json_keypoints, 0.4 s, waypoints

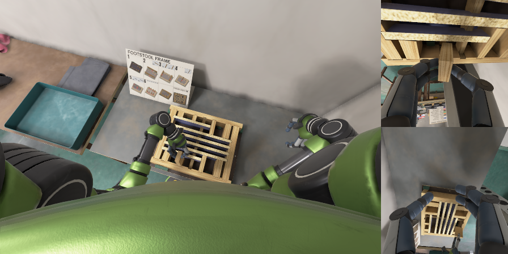R 301 -422 1113, 0 0 -100, -100 4 0, 42, tips 0 -31 145, 12 29 147, -12 29 147. L 258 60 931, -42 -2 -91, -28 -95 15, 18, tips 0 19 144, 12 -16 146, -12 -16 146. Base. Head 0 69. Camera 88 -1 1778, 36 0 -93, 0 -100 0
{"right": {"points": [301.4, -422.3, 1233.4, 332.4, -423.5, 1113.3, 270.2, -421.2, 1113.4], "thumb": [0.0, -30.5, 145.3], "index": [11.5, 28.8, 146.7], "middle": [-11.5, 28.9, 146.7]}, "left": {"points": [308.7, 61.7, 1039.5, 252.9, 41.7, 933.5, 263.5, 77.5, 927.9], "thumb": [0.0, 18.6, 144.1], "index": [11.5, -16.4, 146.3], "middle": [-11.5, -16.4, 146.4]}, "base": [0.0, 0.0, 0.000], "head": [-0.002, 1.201]}

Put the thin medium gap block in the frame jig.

{"right": {"points": [301.4, -422.0, 1233.4, 332.8, -423.3, 1113.4, 270.0, -421.0, 1113.4], "thumb": [0.0, -31.0, 145.9], "index": [11.5, 29.0, 146.7], "middle": [-11.5, 28.8, 146.7]}, "left": {"points": [311.5, 61.2, 1036.5, 258.5, 48.0, 929.0, 265.0, 70.2, 925.6], "thumb": [0.0, -3.0, 134.6], "index": [11.5, 2.6, 138.3], "middle": [-11.5, 2.4, 138.7]}, "base": [0.2, 0.0, 0.000]}
